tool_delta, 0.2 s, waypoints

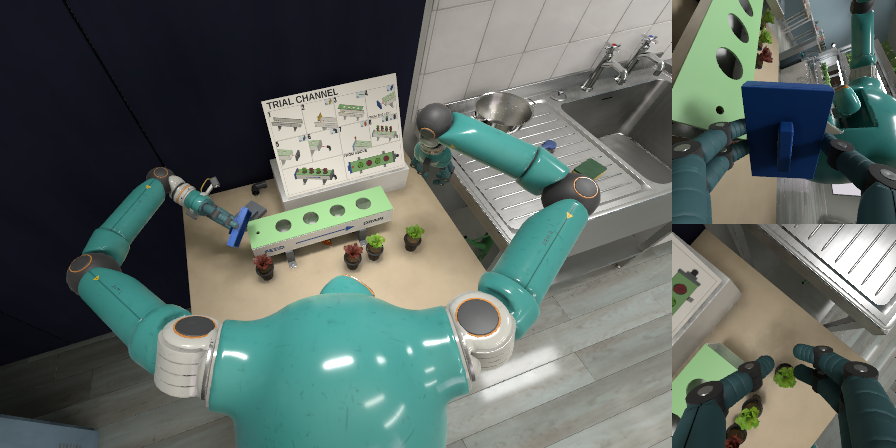R 244 670 642, 21 95 24, 87 -7 -49, 18, tips 0 -18 145, 12 17 146, -12 17 146. L -285 730 525, 85 35 -41, 12 -86 -49, 64, tips 0 42 145, 12 -40 147, -12 -40 146. Base. Camera 933, -2 81 59, 100 2 0

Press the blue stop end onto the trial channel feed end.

R500500500500500500499t500500500i500499500m500500500 L480488491494513490485t500455483i500537490m500538489
